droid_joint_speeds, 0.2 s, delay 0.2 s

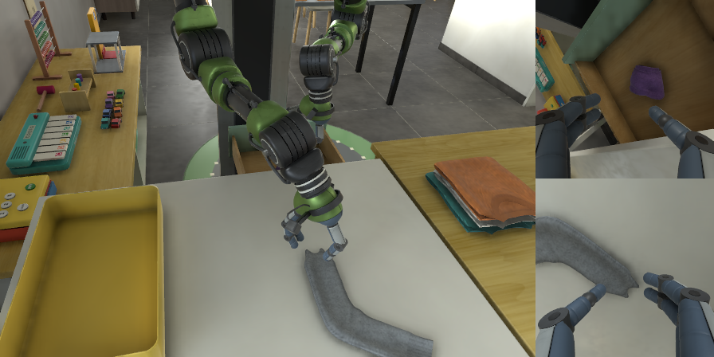R joints -27 32 62 20 -56 150, 651 104 842, 1 3 -100, -61 -79 -2, 51, tips 0 -34 146, 12 33 147, -12 34 147. L joints -25 -33 130 -14 -95 -95, 232 117 824, -21 -40 -89, 43 78 -45, 66, tips 0 42 145, 12 -41 147, -12 -41 147. Torso joints 644. Base. Camera 1128 -33 1416, -76 7 -64, 5 100 4

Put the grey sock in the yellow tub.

[0.00, 0.00, 0.00, 0.00, 0.00, 0.00, 0.60, 0.000, 0.000, 0.000, 0.000, 0.000, 0.000, 0.000, 0.000, 0.000, 0.00, 0.00, 0.00, 0.00, 0.00, 0.00, 0.48, 0.000, 0.000, 0.000, 0.000, 0.000, 0.000, 0.000, 0.000, 0.000, 0.000, 0.000, 0.000, 0.00]
